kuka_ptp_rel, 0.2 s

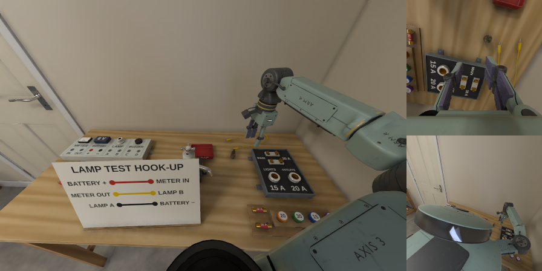R joints 67 112 -82 95 -65 94 -80, 712 -120 167, 0 5 -100, 93 37 2, 46. Torso joints 607. Base. Head 10 40. Camera 240 15 547, 76 14 -64, 18 -98 0

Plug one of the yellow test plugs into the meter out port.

PTP_REL {A1 -3.42, A2 -0.02, A3 -2.35, A4 -3.80, A5 0.46, A6 0.09, A7 9.75}
